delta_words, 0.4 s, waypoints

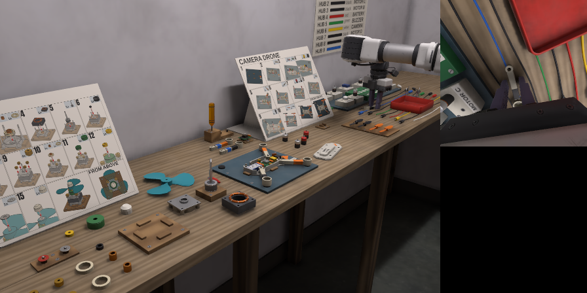R 656 490 1742, 0 100 0, 56 0 -83, 23. Base. Camera 504, 0 36 93, 100 0 0

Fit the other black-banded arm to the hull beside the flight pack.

R up 5 close 15 B500500500
